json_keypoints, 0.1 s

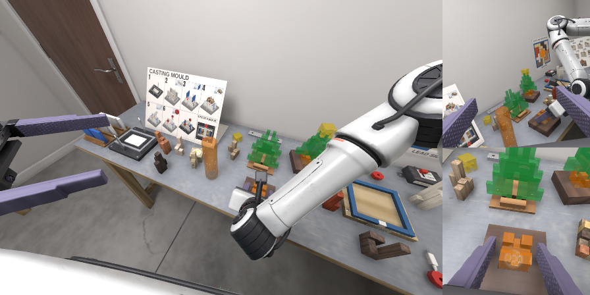R 408 -68 51, 70 -16 -69, -23 -97 0, 66. L 282 247 341, 58 -80 -14, -81 -58 -4, 128. Base. Camera 149 14 515, 68 12 -72, 18 -98 0
{"right": {"points": [324.4, -48.7, 134.2, 418.3, -26.5, 50.9, 398.7, -109.9, 50.7]}, "left": {"points": [212.4, 343.5, 357.2, 221.5, 204.2, 337.5, 342.1, 289.7, 344.1]}, "base": [0.0, 0.0, 0.000]}

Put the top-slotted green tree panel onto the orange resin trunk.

{"right": {"points": [317.9, -47.9, 145.5, 411.9, -25.6, 62.3, 392.4, -109.0, 62.0]}, "base": [-0.2, 0.0, 0.000]}
